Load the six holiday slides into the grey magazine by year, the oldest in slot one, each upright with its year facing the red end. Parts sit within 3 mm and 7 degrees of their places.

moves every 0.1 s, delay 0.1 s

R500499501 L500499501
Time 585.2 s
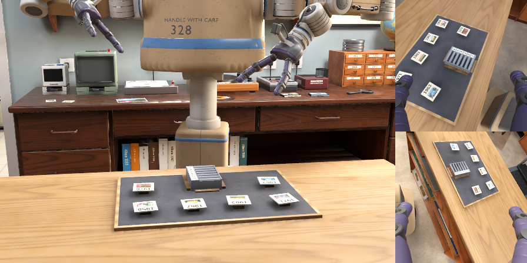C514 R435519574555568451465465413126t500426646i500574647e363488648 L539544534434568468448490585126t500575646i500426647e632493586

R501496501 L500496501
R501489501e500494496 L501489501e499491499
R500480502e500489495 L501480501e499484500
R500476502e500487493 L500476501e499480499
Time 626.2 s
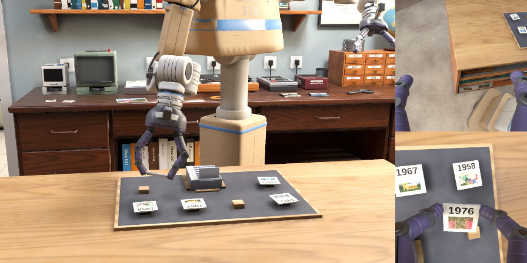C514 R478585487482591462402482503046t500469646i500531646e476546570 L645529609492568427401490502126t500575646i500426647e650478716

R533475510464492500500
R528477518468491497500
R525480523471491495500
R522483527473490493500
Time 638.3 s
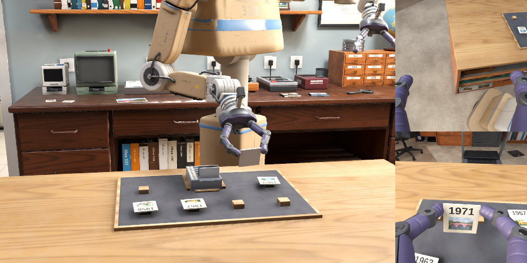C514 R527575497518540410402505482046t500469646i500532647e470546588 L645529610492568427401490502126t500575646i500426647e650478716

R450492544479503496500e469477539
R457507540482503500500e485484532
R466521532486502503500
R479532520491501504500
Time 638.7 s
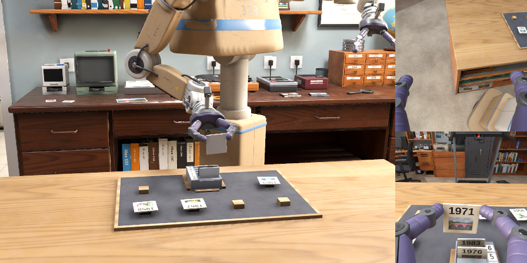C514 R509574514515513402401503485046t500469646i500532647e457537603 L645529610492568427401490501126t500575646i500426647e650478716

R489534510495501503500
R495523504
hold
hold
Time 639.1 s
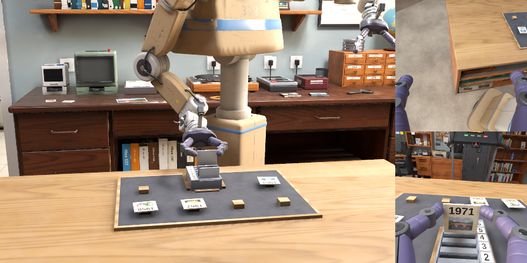C514 R505585518514507401401498486046t500469646i500532647e463539606 L645529610492568427401490501126t500575646i500426647e650478715

R499499500
R499500500
R500502499
R500503497
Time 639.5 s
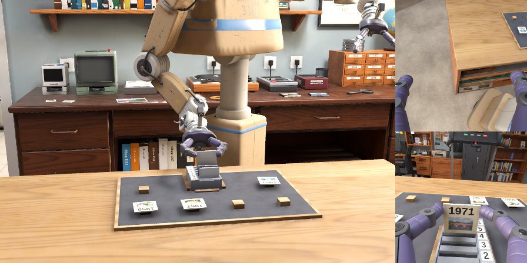C514 R505586518514508401401498486046t500469646i500532647e464539606 L645529610492568427401490501126t500575646i500426647e650478716

R500504497500501500500
R499505499
R499505501
R499505500
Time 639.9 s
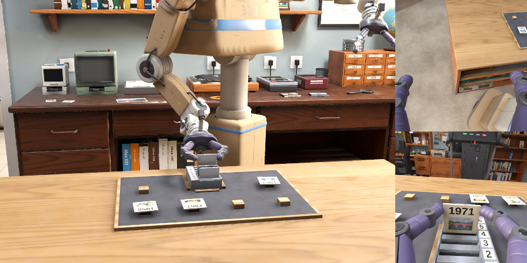C514 R505588517513508401401498487046t500469646i500532647e466540606 L645529610492568427401490501126t500575646i500426647e650478716

R499505500
R499506500
R499505500
R498505500
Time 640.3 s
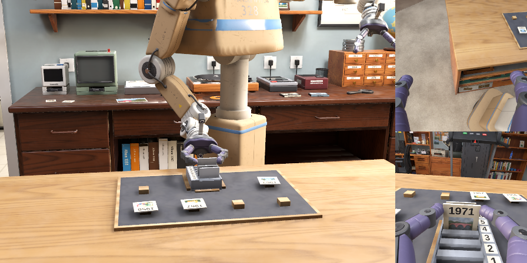C514 R505590517513508401401498487046t500469646i500532647e468541606 L645529610492568427401490501126t500575646i500426647e650478716

R499505500
R499506500
R499505500
R499503500
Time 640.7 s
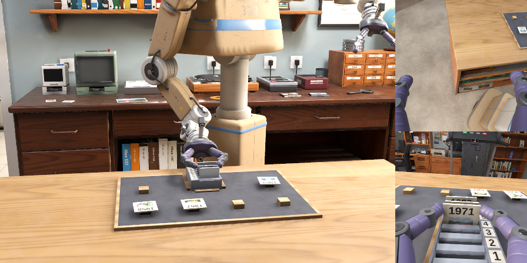C514 R505593517513508401401498487046t500469646i500532647e470542605 L645529610492568427401490501126t500575646i500426647e650478716

R499501500
hold
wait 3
R499500499
R499500498
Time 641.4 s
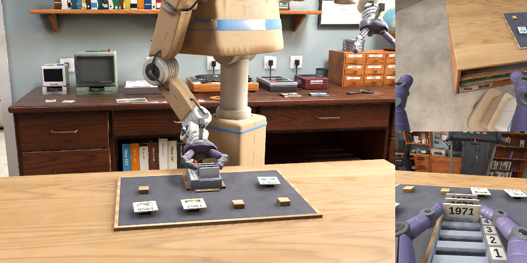C514 R505594517513508401401498487046t500469646i500532647e471542605 L645529610492568427401490501126t500575646i500426647e650478716

R499500498
hold
hold
Rt500503499i500496499
Rt500499500i500499500
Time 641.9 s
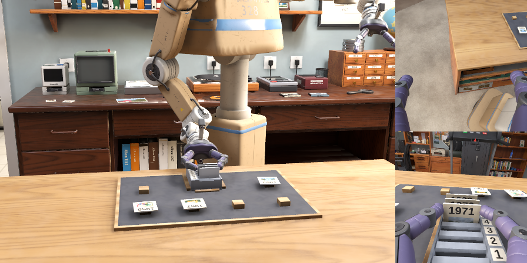C514 R505594517513508401401498487048t500468646i500532647e471543605 L645529610492568427401490501126t500575646i500426647e650478716

Rt500498500i500502500
Rt500496500i500504500
Ri500504500
Rt500496500
Rt500498500i500501500
hold
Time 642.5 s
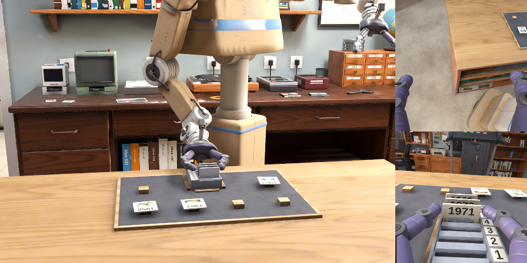C514 R505594517513508401401498487055t500464646i500536647e471543605 L645529610492568427401490502126t500575646i500426647e650478716

R499491497501501500500t500494500i500505500
R500476491502502500500
R503471481505505500500t500496500
R506476468510509501500e496503485
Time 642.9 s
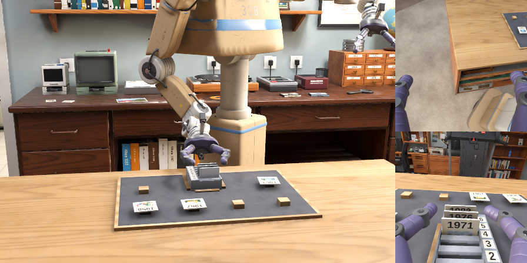C514 R506588514511510401401498489064t500459646i500540647e468542605 L645529610492568427401490502126t500575646i500426647e650478716

R508488456515511503500
R507500450520512504500
R504507451523511503500
R500510455525510503500
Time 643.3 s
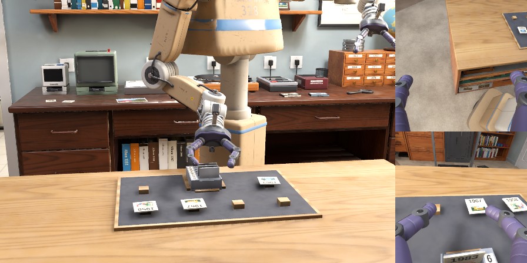C514 R508585495494533406400495504065t500459646i500541647e471545596 L645529610492568427401490501126t500575646i500426647e650478715

R497511459528508503500
R495511463530506503500
R492508469532504502500
R489505474533502501500e518491444
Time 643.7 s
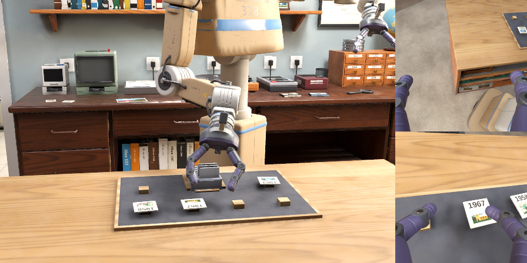C514 R507591479483566427402487511065t500459646i500541647e483548577 L645529610492568427400490501126t500575646i500426647e650478716

R486502478536499499500
R483499484537497498500
R484495491537494496500
R485493497536492494500
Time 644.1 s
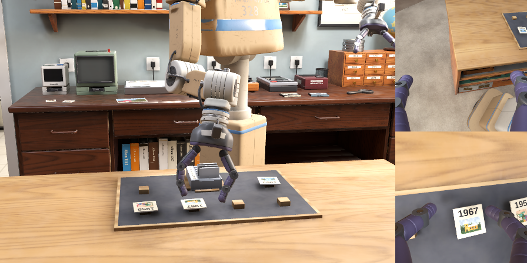C514 R501593471485593468401484501065t500459646i500541647e491543555 L645529609492568427400490501126t500575646i500426647e650478716

R488495501531490492500
R492500503524491492500
R496502503516494494500
R498500503507497497500
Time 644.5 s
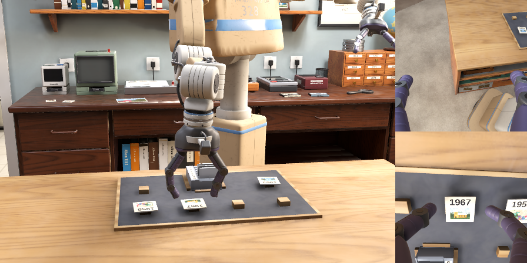C514 R497592472497600507401498484065t500459646i500541647e496531536 L645529609492568427400490501126t500575646i500426647e650478716

R499499502
hold
hold
hold
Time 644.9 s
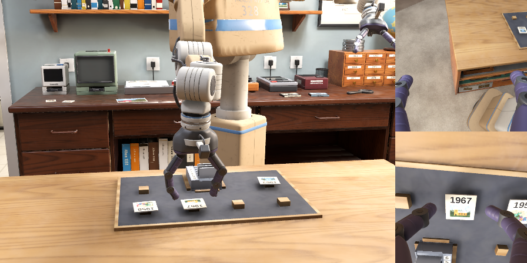C514 R497593472498599510402500483065t500459646i500541647e496528533 L645529609492568427400490501126t500575646i500426647e650478716

hold
R500498502
hold
R500498502
